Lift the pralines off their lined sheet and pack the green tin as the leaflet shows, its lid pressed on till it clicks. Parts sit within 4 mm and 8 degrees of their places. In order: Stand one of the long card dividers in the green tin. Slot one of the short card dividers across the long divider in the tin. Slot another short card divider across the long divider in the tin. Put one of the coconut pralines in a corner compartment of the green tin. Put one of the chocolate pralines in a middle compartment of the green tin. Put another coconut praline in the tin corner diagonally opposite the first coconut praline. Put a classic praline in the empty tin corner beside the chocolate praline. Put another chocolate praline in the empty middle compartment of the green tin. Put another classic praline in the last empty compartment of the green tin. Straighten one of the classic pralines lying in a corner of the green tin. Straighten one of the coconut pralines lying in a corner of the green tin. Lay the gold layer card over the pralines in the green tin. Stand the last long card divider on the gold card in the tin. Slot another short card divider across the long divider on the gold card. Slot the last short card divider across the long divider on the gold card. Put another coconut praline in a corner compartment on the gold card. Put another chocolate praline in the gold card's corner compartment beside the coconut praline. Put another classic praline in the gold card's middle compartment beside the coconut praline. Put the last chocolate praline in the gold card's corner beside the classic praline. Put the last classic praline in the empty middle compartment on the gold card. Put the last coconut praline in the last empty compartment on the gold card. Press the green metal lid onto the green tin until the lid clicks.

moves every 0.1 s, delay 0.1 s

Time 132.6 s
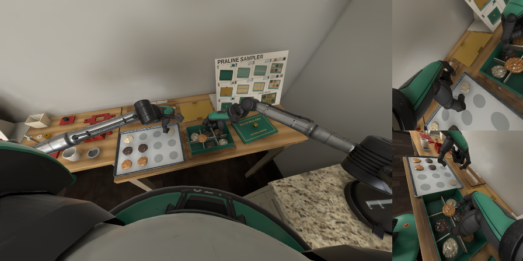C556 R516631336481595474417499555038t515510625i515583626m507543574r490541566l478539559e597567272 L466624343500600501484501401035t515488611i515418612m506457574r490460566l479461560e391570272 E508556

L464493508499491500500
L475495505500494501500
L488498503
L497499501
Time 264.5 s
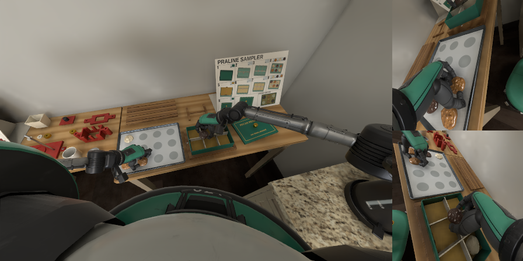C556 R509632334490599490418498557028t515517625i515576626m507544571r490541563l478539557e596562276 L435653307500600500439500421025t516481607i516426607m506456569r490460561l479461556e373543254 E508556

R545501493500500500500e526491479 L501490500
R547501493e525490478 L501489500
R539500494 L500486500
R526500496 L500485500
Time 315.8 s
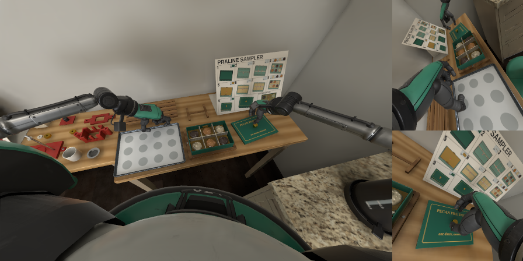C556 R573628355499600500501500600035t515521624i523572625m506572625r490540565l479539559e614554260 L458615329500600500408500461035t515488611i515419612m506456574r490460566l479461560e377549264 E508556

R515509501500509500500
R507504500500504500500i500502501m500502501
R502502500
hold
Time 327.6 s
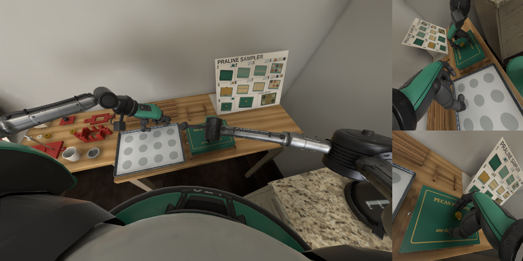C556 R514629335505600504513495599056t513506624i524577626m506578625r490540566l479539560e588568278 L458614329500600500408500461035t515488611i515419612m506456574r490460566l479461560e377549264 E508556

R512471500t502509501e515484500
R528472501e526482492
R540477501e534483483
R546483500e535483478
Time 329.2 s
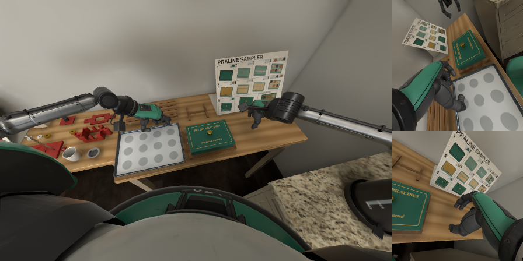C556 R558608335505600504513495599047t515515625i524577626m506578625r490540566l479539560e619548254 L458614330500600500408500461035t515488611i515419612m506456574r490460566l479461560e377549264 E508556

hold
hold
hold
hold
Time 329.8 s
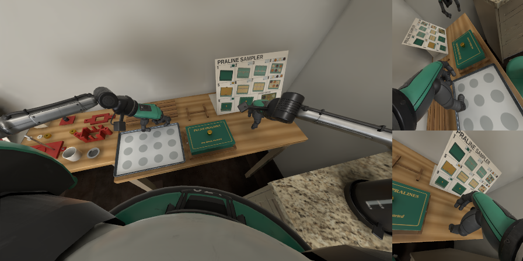C556 R558608335505600504513495599047t515515625i524577626m506578625r490540566l479539560e619548254 L458614330500600500408500461035t515488611i515419612m506456574r490460566l479461560e377549264 E508556

done
